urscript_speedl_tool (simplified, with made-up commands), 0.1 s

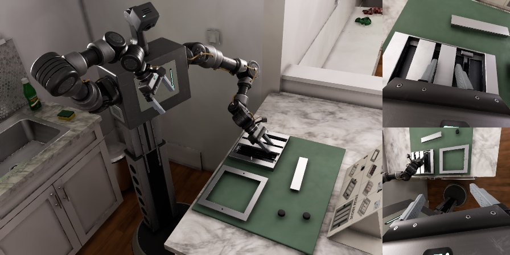R -161 673 1108, 43 90 8, -27 22 -94, 110. L 287 1143 1334, 62 70 -35, -49 0 -87, 44. Base. Camera 1184, -6 59 80, 100 10 0

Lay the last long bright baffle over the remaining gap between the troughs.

right: speedl(in_tool([0.000, 0.000, 0.000, 0.00, 0.00, 0.00]), a=5)
right: rq_move(0)
left: speedl(in_tool([0.070, 0.005, -0.057, -0.06, -0.01, 0.07]), a=5)
left: rq_move(139)
set_base([0.000, 0.000, 0.00])
